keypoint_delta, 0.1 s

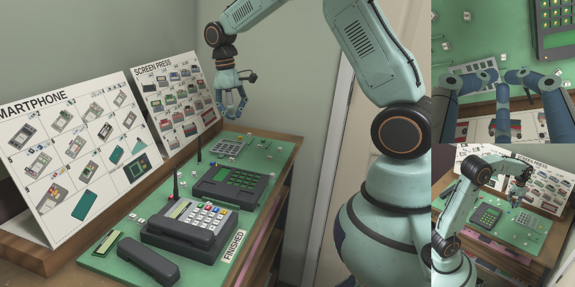R 63 348 987, 18 98 -9, -89 12 -45, 9, tips 0 -16 145, 10 5 143, -10 6 143. Base. Camera 526, 1 41 91, 100 -2 0

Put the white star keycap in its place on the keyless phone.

R519508537504500511478502500t500495502i508505503m493504504
